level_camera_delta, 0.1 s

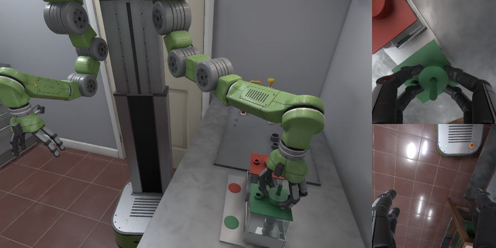R -531 482 627, 0 100 0, 100 0 -5, 126, tips 18 -74 147, 18 74 147, -18 74 147, -18 -74 147. L 248 487 419, -1 100 0, 62 1 -78, 33, tips 19 23 146, 18 -26 146, -18 -23 146, -18 22 146. Base. Camera 1454, -1 52 86, 100 1 0

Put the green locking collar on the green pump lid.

R500500500500500500500 L501502500500560499485t499474488i503539481m503536482r503464482 B500500500
